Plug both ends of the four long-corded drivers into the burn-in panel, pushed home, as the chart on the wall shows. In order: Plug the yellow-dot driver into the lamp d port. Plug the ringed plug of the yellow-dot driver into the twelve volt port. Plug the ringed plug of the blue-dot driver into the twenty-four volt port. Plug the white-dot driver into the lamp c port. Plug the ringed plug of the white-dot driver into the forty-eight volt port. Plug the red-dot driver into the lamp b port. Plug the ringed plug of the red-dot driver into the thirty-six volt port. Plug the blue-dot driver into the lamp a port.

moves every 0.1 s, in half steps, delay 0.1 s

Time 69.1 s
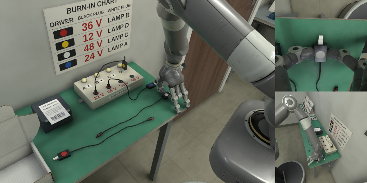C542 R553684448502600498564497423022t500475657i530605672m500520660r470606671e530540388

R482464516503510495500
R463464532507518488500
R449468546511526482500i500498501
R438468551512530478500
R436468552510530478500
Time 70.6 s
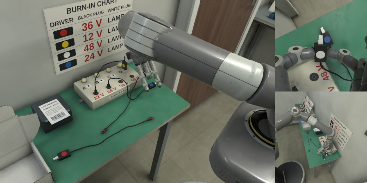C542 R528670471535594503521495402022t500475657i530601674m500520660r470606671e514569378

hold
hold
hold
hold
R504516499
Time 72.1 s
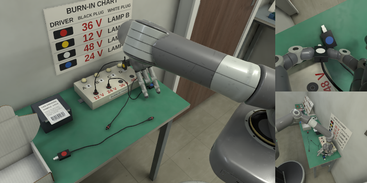C542 R528679471534594503522495403021t500475657i530600674m500520660r470606671e514574379

hold
hold
hold
hold
hold
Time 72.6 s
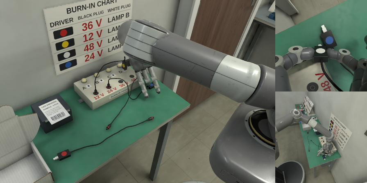C542 R528679471534594503522495403021t500475657i530600674m500519660r470606671e514574379

hold
hold
hold
hold
hold
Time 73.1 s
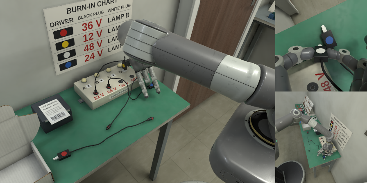C542 R528679471534594503522495403020t500475657i530600674m500519659r470606671e514574379

hold
hold
hold
hold
hold
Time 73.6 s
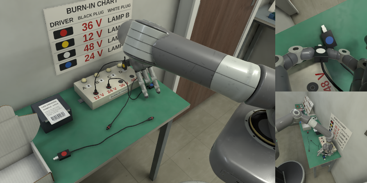C542 R528679471534594503522495403020t500475657i530600674m500519659r470606671e514574379

hold
hold
hold
R502496501t500506498i500503499m500490496r500506496
R505490503t500510496i500502499m500484492
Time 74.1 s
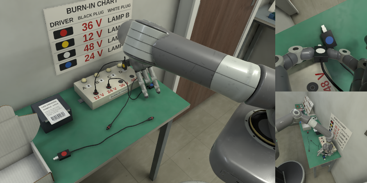C542 R528679471534594503523495403021t500475657i530601673m500520660r470607671e514573379

R507470502t500512495i500499501m500481490r500504497
R506446500i500495502r500500499
R495422497499498502500i500495502r500499501
R482408497497492505500i500495502
R463406494495482510500r500503498
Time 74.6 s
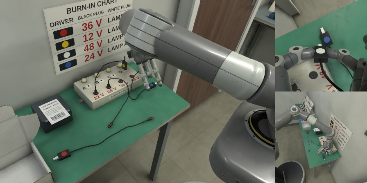C542 R527663471531595504525495403020t500476657i530597675m500519659r470606672e515562376

R445414489492476517500
R432420489491472519500
R425430493491470519500
R412450499489472518500
R401476504488474516500
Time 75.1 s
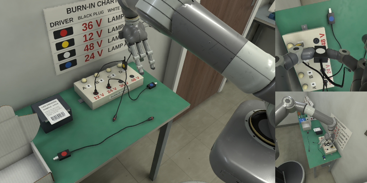C542 R508643469514599502550495414020t500476657i530596676m500519659r470606672e522546376

R400508508488476516500
R411538509489480514500
R442568507495488510500
R469588501
R489582497
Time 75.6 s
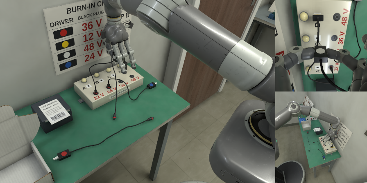C542 R488655470505600496563494423020t500476657i530595676m500519659r470606672e521557386

R495564497
R498534501501500502500
R500512500
hold
hold
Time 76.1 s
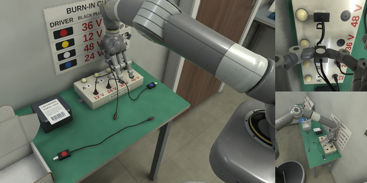C542 R487663470504600496563494423020t500476657i530595676m500519659r470606672e520561387

hold
hold
hold
hold
hold
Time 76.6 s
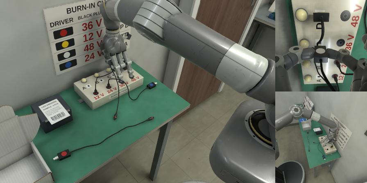C542 R487663470504600497563495423020t500476657i530595676m500519659r470606672e520561387

hold
hold
hold
hold
hold
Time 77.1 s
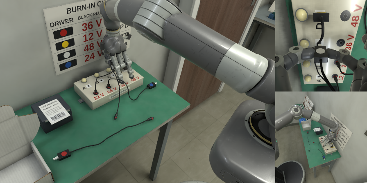C542 R487663470504600497563495423020t500476657i530595676m500519659r470606672e520561387

hold
hold
hold
hold
hold
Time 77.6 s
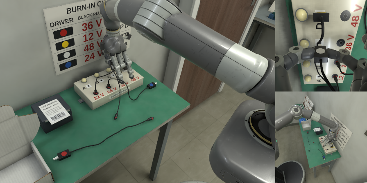C542 R487663470504600497563495423020t500476657i530595676m500519659r470606672e520561387

hold
hold
hold
hold
hold
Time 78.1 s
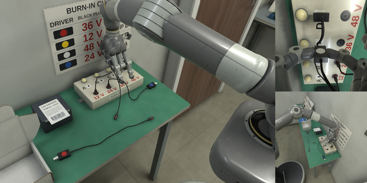C542 R487663470504600497563495423020t500476657i530595676m500519659r470606672e520561387

hold
hold
hold
R500504500497500505500
R500508500494498508500
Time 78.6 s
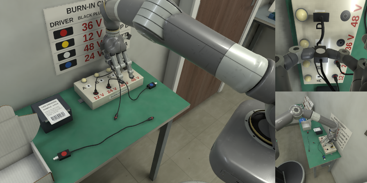C542 R487664470503600496564495423020t500476657i530595676m500519659r470606672e520561387

R501510502
R501508502499500502500
R499510498
R502510499
R500510500
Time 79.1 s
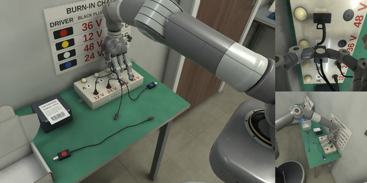C542 R487667470500600494564495423020t500476657i530595676m500519659r470606672e521562389

R500510500
R500512500
R500516500
R499518498
R499520498
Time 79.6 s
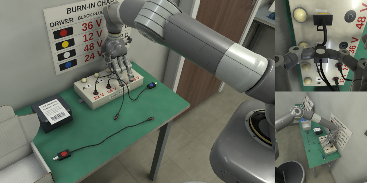C542 R487668470500600494564495423020t500476657i530595676m500519658r470606672e521563389

hold
hold
hold
hold
hold
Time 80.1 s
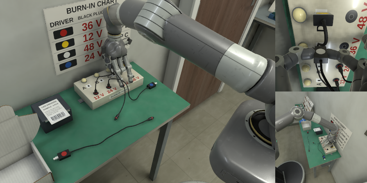C542 R487669470500600494564495423020t500476657i530595676m500519658r470606672e521563389

hold
hold
hold
hold
hold
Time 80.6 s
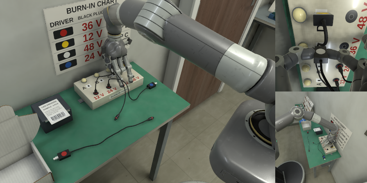C542 R487669470500600494564495423020t500476657i530595676m500519658r470606672e521563389

hold
R501504498
R501498498
R500494500
R500492500
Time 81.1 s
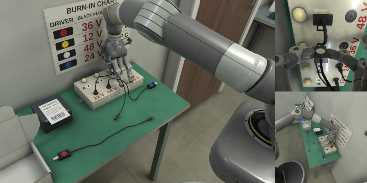C542 R487669470500600494564495423020t500476657i530595676m500519659r470606672e521563389

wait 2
Rt500512494i500499501m500480490r500502499
hold
Rm500481490
R500498500t500508496i500507496m500487493r500505496
R500500500t500500499i500517491m500499498r500512491
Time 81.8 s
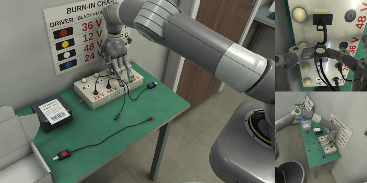C542 R487669470500600494564495423020t500476658i530595676m500519660r470608671e521563389

Rt500494500i500528482m500508500r500510492
Rt500494500m500509500r500511491
Rt500494500i500512491m500509500r500509493
R502496499t500497500i500505495m500504500
R502472499t500499500
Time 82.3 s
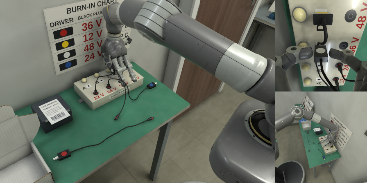C542 R487668470500600494564495423035t500470658i530622659m500528660r470622659e521563389

R500444500502500499500m500499500
R500416500506500500500
R502406499506500500500
R500418500506500500500
R500440500r500501499
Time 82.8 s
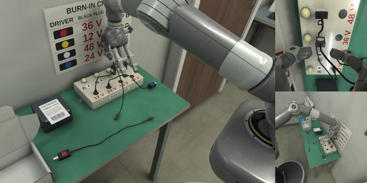C542 R487650470500600498564499423035t500470658i530624657m500528660r470624658e523550383

R500468500502500499500
hold
hold
hold
hold
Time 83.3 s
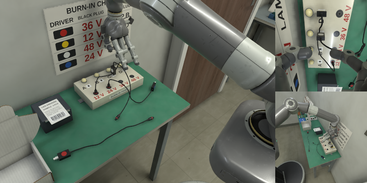C542 R487644470500600500564500423035t500470658i530624657m500528660r470625657e523548382

hold
hold
hold
hold
hold
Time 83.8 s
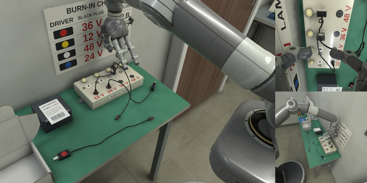C542 R487644470500600500564500423035t500470658i530624657m500528660r470625657e523548382

R507496473500498500500t500503500m500497500
R513492444499496498500t500505500m500495500
R520490419499494498500
R529494406499494498500t500504500m500495500
R536500402498494499500t500503500
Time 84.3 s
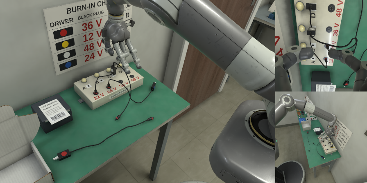C542 R490643457500600500567500425027t500474658i530624657m500524660r470625657e524538368

R537504398497494497500t500503500e512456419
R531506397499494496500t500499499m500498499e514464419
R520512398499492496500t500504498i500497503m500491497r500495504
R504532407497494497500t500500499i500500501m500498499r500500501
R491554419497496497500t500505498i500496504m500493497r500496504
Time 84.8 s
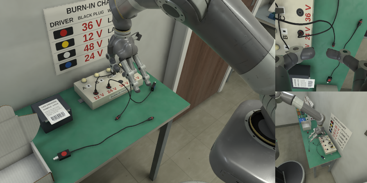C542 R497645429501600499571499430018t500476657i530624658m500517658r470623658e527529348

R490576438497496497500t500500501i500501499m500504502r500503498
R499592452499496498500m500504502
R504596463r500502498
R505594467498498501500
R505576474
